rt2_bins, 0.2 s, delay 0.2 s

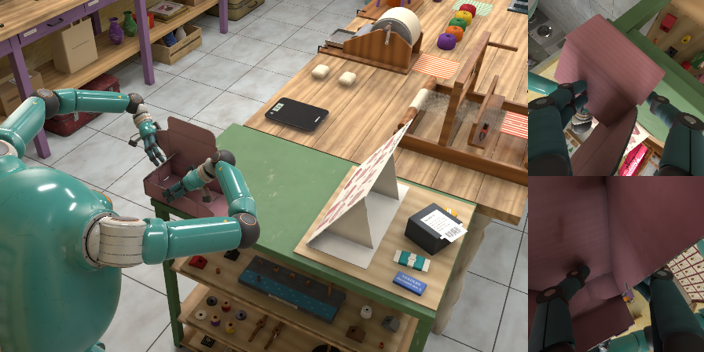R 443 1 888, -36 65 -67, -92 -12 38, 42, tips 0 -47 149, 12 10 146, -12 14 147. L 533 102 927, -27 -80 -53, 76 16 -63, 81, tips 0 49 145, 12 -48 147, -12 -49 146. Base. Camera -493 -967 2057, 65 42 -63, 56 -83 2

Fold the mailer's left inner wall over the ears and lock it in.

0 128 128 128 128 128 128 168 128 128 128 128 128 128 128 128 128 126 124 126 134 114 150 122 128 128 128 128 128 128 128 127 127 128 128 128
